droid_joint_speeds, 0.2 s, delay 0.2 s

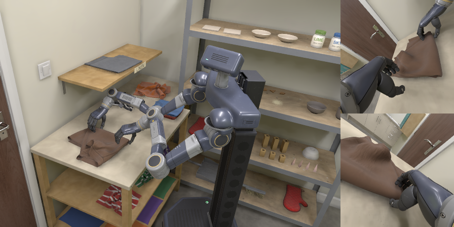R joints 11 59 25 41 27 -85 -76, 677 -264 829, 14 17 -97, 64 74 22, 46, tips 15 17 124, 21 78 126, 4 78 125, -13 78 122, -27 80 110. L joints 8 64 -79 100 15 -94 74, 505 -45 898, 24 -1 -97, -97 6 -24, 46, tips 15 -17 124, 21 -77 125, 4 -77 125, -13 -78 122, -27 -80 109. Torso joints 504. Base. Camera 446 1246 1837, -12 -85 -50, -99 10 7

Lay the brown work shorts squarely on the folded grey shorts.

[0.01, -0.02, 0.00, -0.04, 0.01, 0.04, -0.04, 0.52, 0.000, 0.000, 0.000, 0.000, 0.000, 0.000, 0.000, 0.000, 0.000, 0.000, 0.000, 0.000, 0.000, 0.000, 0.000, 0.00, 0.00, 0.00, 0.00, 0.00, 0.00, 0.00, 0.52, 0.000, 0.000, 0.000, 0.000, 0.000, 0.000, 0.000, 0.000, 0.000, 0.000, 0.000, 0.000, 0.000, 0.000, 0.000, 0.000, 0.000, 0.000, 0.00]
